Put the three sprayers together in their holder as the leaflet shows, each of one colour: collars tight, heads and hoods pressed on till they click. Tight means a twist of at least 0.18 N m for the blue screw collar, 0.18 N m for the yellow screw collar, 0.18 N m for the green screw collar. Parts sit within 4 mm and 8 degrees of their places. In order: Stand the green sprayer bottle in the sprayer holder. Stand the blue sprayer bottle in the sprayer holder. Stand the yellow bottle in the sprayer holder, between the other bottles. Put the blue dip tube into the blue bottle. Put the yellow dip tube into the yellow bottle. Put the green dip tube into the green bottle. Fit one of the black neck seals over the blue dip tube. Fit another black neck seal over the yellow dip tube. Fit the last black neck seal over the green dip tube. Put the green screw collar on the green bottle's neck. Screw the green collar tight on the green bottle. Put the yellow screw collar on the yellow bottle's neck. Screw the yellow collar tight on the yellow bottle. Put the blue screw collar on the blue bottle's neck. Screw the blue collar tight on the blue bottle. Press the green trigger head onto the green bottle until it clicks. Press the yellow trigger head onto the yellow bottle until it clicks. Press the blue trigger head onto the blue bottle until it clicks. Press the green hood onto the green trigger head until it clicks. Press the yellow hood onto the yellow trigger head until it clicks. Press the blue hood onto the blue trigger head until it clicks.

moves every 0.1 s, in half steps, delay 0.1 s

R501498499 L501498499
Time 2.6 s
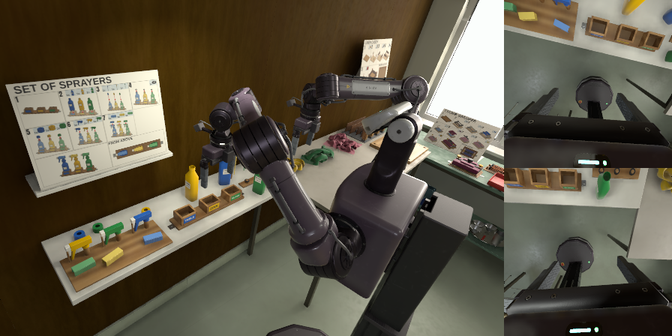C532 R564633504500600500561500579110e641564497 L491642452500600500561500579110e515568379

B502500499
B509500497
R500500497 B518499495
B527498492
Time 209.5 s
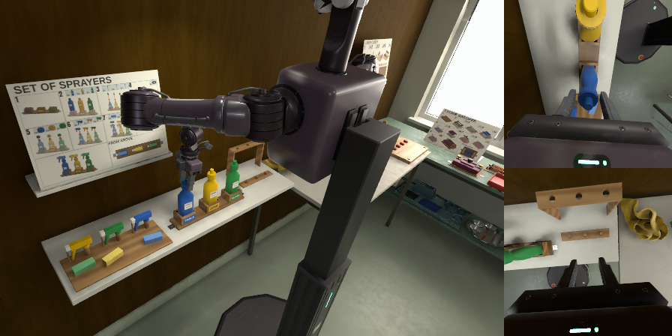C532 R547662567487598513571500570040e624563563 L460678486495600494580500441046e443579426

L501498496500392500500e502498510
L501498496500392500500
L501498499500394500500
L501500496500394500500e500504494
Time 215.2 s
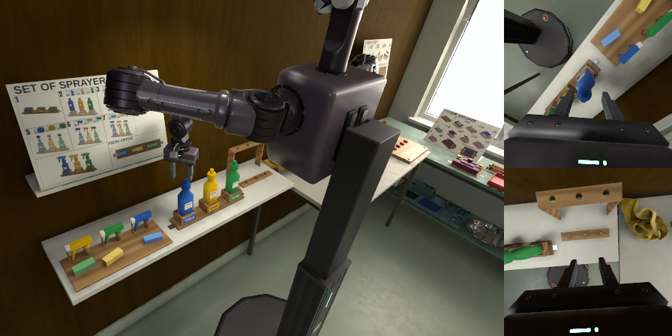C532 R547662567487598513571500570040e624564563 L454663475502600503401502487053e441563408

L460496425491404495500e507506442
L457506420493402493500e511508432
L452514419494402492500e515514427
L449524419497404492500e521516432
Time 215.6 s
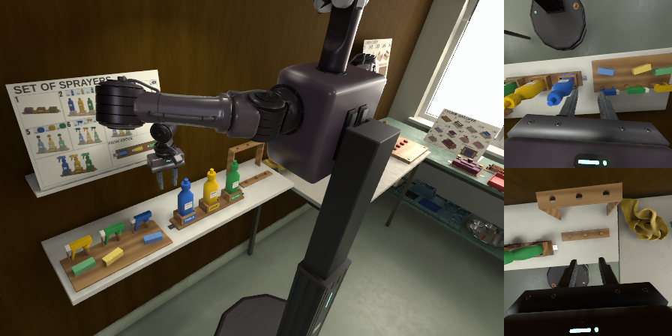C532 R547662567487598513571500570040e624563563 L444666458507600501436505423038e444565392

L447532425497406492500
L443538432497404492500
L439544442500404492500
L437550456502406491500
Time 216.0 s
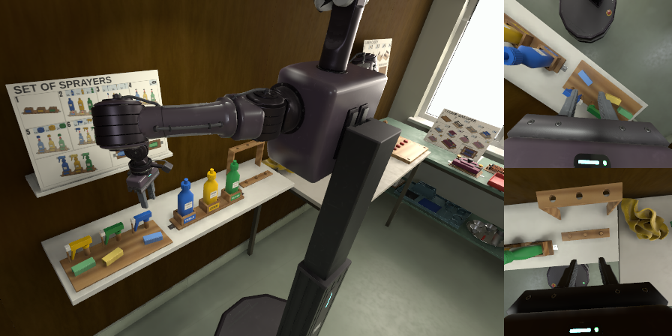C532 R547662567487598513571500570040e623563563 L433673445511599506496506400038e448569381

L433556469504408493500
L430564488504414496500
L428568505506422497500
L430568523504444498500e478530563
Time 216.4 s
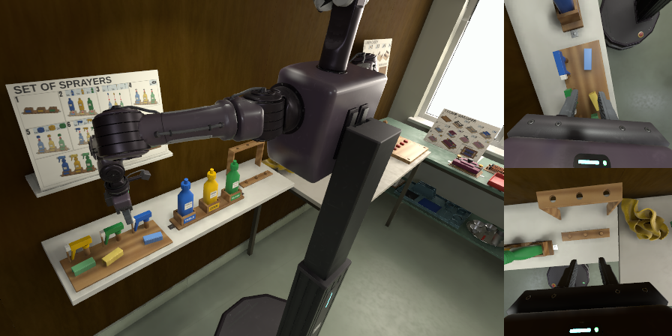C532 R547662567487598513571500570040e623563563 L415690442509598517562508422038e448574383

L439562534503466500500
L458544535501484501500
L478528524
L492510512
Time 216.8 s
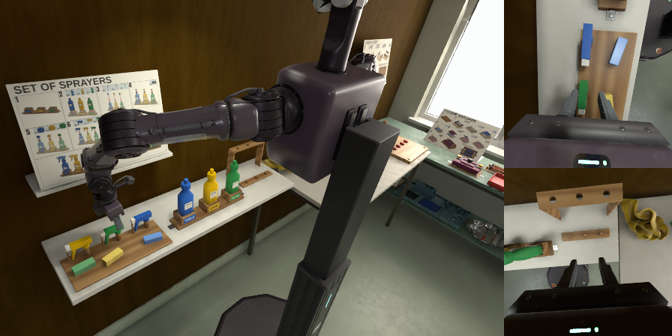C532 R547662567487598513571500570040e623563563 L407699448507598518570508429038e444580396

L499500501501500501500
hold
hold
hold
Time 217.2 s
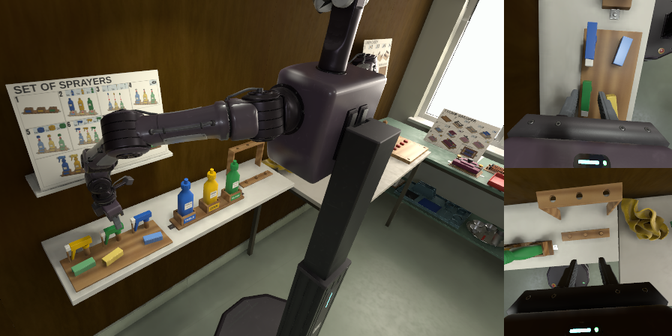C532 R547662567487598513571500570040e624563563 L406699448507598519570508430038e444581397

hold
L504498501
L506498503
hold
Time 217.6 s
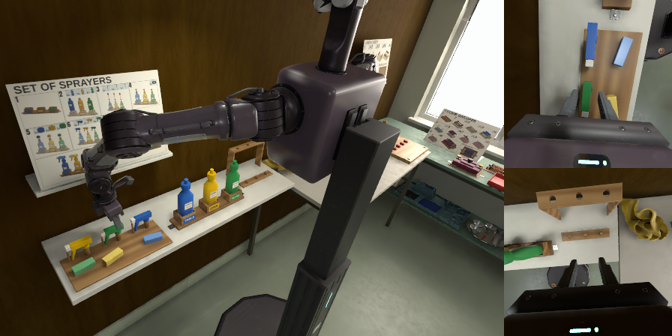C532 R547662567487598513571500570040e623563563 L406699449507598518570508429038e444581397

hold
hold
L501506501
L501514501499500501500
L503522503
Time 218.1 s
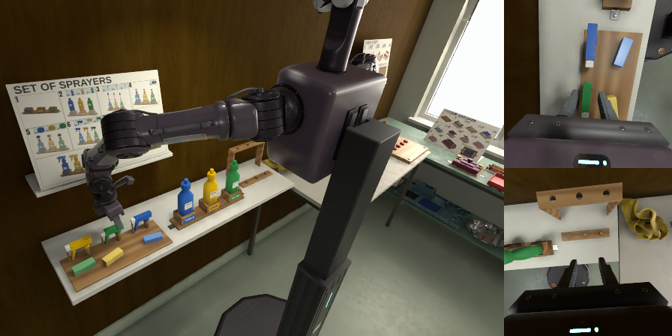C532 R547662567487598513571500570040e624563563 L407700449507598518570508429038e444582398

L502528504
L502526504
L501516501
L503506500
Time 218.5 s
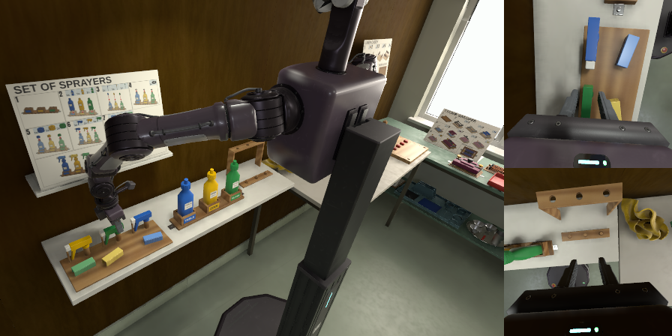C532 R547662567487598513571500570040e624563563 L406706450506598518570508429038e444585401

L501500499
hold
L501498499500498500463
hold
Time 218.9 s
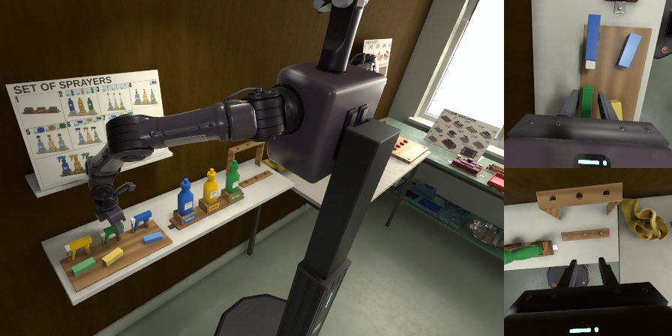C532 R547662567487598513571500570040e624563563 L406706450506598518571508430038e444585402

hold
hold
L504498498
hold
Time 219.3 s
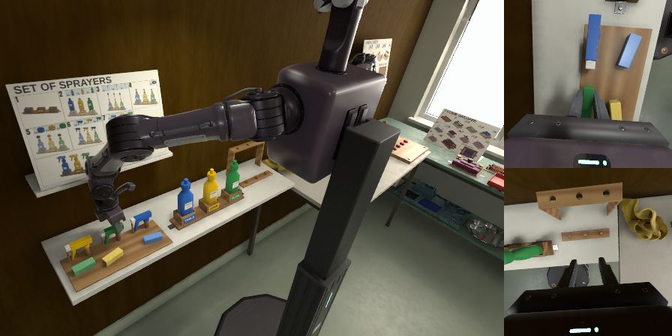C532 R547662567487598513571500570040e624563563 L407706450506598518571508430017e444585401

hold
hold
L501490499
L503476497
L515462498
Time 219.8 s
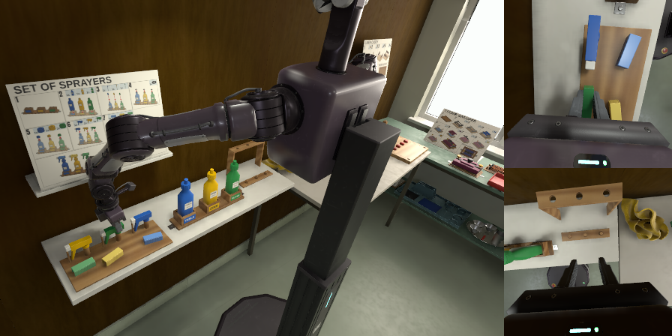C532 R547662567487598513571500570040e623563563 L407704450506598518571508430017e444584400

L538454497
L565452497
L586454500499502499500
L598456508
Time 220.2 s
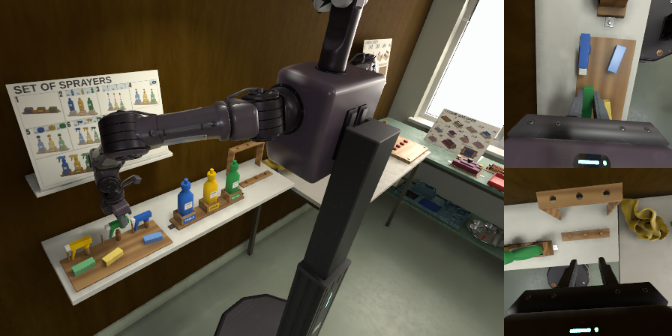C532 R547662567487598513571500570040e624563563 L416696450506598518571508430017e446578389

L603458512499500499500
L603462518e505484483
L602464525498500496500
L599464531
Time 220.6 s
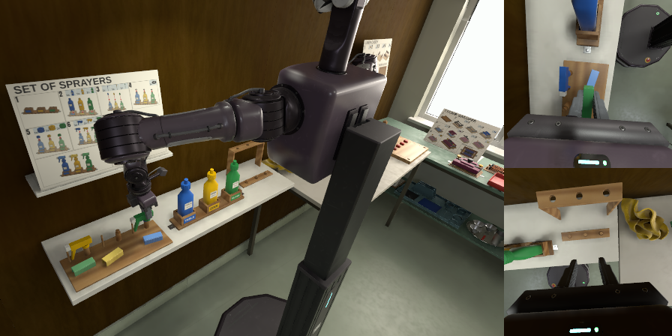C532 R547662567487598513571500570040e623563563 L439687453507598517571507430017e448574382

L598464535
L597464542499500499500
L596466546
L592466554499502499500
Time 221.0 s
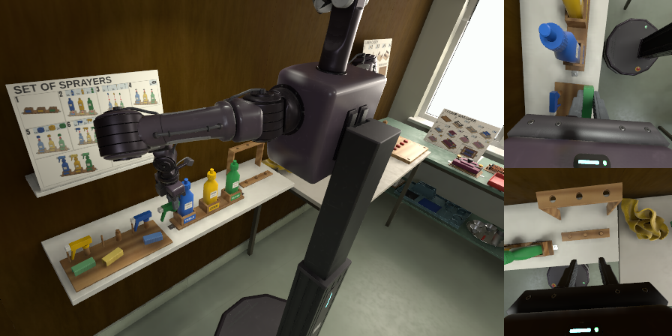C532 R547662567487598513571500570040e623563563 L460679462508598516571506430017e446575387

L586468560e477502579
L581468565499500499500e478500593
L578468568e484500604
L574468573500500497500
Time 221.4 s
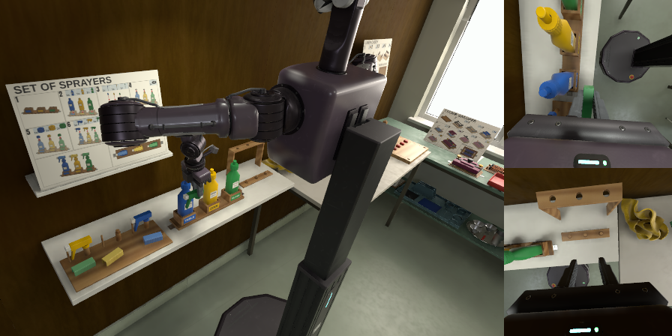C532 R547662567487598513571500570040e623563563 L478672476509599515571504429017e442575407

L569470579500500497500
L562472583499500499500
L555474588499500499500
L550474591
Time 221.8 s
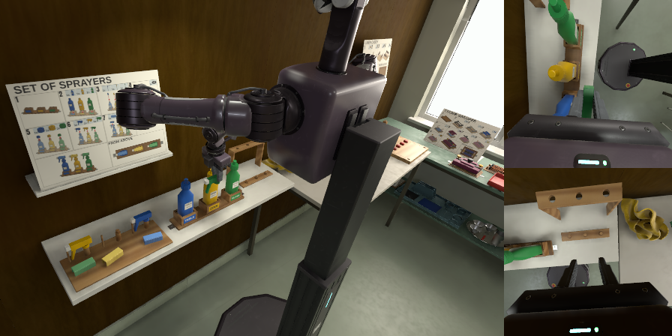C532 R547662567487598513571500570040e623563563 L492666494510599514571503429017e444576431

L544476594499500499500e533494600
L537480596e541492597
L532484599e548490593
L523490599501500499500
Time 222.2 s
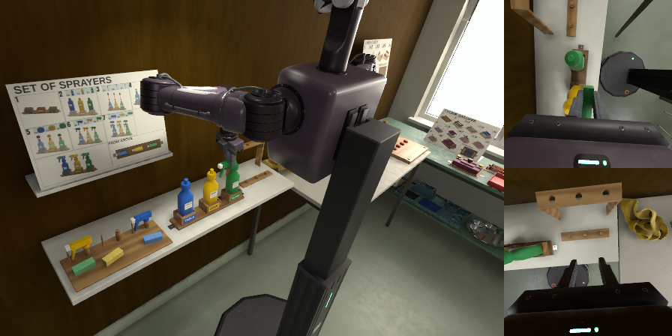C532 R547662567487598513571500570040e624563563 L502661519511599512571501429017e452574453

L516496596500500497500
L509504576
L504510544
L499512518
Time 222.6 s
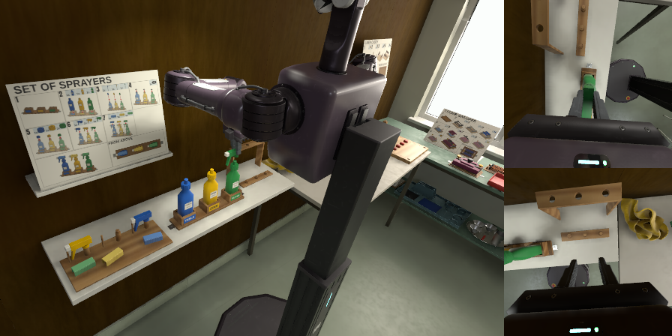C532 R547662568487598513571500570040e623563563 L505662536512599511571500429017e462575465

L499506504
L499502499
hold
hold
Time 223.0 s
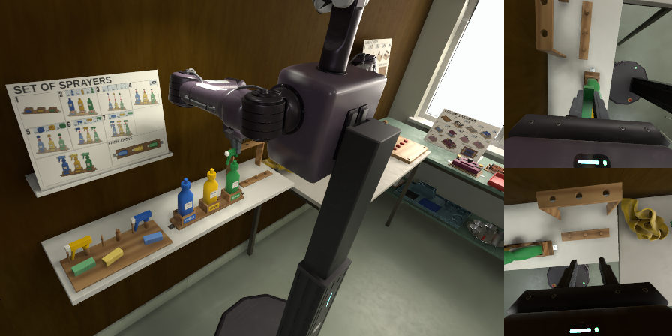C532 R547662567487598513571500570040e623563563 L504663537512599512571500429017e463576466

hold
hold
hold
hold
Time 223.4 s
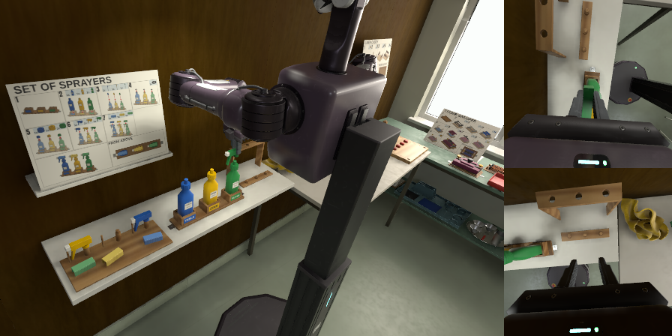C532 R547662567487598513571500570040e623563563 L504663537512599512571500429017e463576466

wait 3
L500498494
L498498493
hold
hold
